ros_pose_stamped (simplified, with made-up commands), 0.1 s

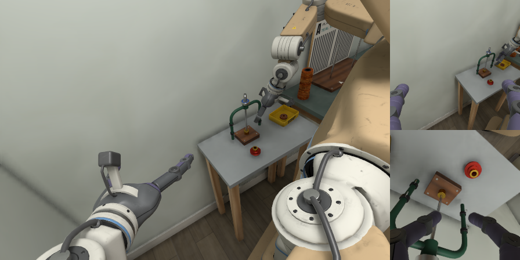R 378 -195 189, 36 8 -93, -21 98 0, 37, tips 0 -27 145, 0 27 146. L 308 330 479, 60 -69 -40, -75 -66 1, 126, tips 0 75 146, 0 -74 147. Base. Camera 29 421 779, 59 -46 -66, -73 -66 -19
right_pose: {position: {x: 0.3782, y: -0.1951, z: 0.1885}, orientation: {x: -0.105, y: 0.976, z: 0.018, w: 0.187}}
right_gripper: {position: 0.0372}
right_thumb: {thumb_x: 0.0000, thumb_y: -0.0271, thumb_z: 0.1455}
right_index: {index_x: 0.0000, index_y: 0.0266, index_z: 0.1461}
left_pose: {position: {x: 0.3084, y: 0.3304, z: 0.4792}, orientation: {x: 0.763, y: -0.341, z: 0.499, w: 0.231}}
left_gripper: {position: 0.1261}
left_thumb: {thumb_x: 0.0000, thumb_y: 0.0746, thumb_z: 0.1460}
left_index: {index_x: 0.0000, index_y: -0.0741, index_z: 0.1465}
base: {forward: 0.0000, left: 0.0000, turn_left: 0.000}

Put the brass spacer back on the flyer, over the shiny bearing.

right_pose: {position: {x: 0.3625, y: -0.1730, z: 0.1413}, orientation: {x: -0.139, y: 0.972, z: 0.024, w: 0.186}}
right_gripper: {position: 0.0258}
right_thumb: {thumb_x: 0.0000, thumb_y: -0.0211, thumb_z: 0.1445}
right_index: {index_x: 0.0000, index_y: 0.0177, index_z: 0.1441}
left_pose: {position: {x: 0.3088, y: 0.3307, z: 0.4789}, orientation: {x: 0.763, y: -0.341, z: 0.499, w: 0.231}}
